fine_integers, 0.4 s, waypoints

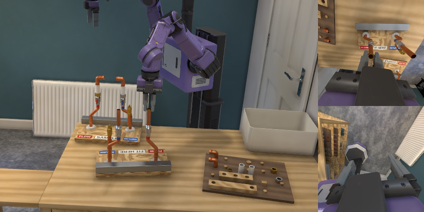R 421 -409 422, 0 0 -100, 0 -100 0, 94. L 490 472 273, 0 0 -100, 86 -51 0, 18. Base. Camera 1100 1671 878, -44 -80 -41, -89 46 4
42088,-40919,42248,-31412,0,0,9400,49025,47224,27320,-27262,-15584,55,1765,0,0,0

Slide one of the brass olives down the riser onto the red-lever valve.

42073,-40919,42255,-31410,1,-7,9400,49010,47301,23300,-27253,-15584,31,46,0,-8,2
